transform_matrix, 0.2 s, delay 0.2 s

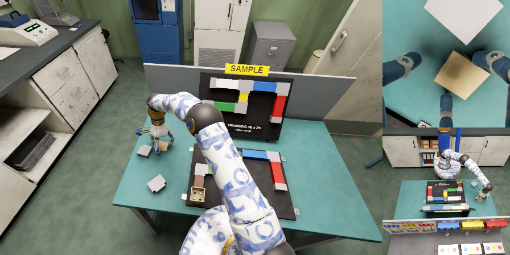R 480 369 890, -22 -1 -98, 98 -2 -22, 70, tips 0 -42 147, 38 22 146, -37 22 147. Base. Camera 17 161 1599, 65 8 -76, 12 -99 0
matrix: 0.019 0.976 -0.218 0.480 1.000 -0.021 -0.008 0.369 -0.012 -0.218 -0.976 0.890; gripper: 0.070; thumb: 0.000 -0.042 0.147; index: 0.038 0.022 0.146; middle: -0.037 0.022 0.147
base: 0.000 0.000 0.000

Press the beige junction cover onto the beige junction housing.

matrix: 0.018 0.976 -0.218 0.481 1.000 -0.021 -0.008 0.370 -0.012 -0.218 -0.976 0.888; gripper: 0.038; thumb: 0.000 -0.033 0.146; index: 0.029 0.017 0.146; middle: -0.027 0.016 0.145
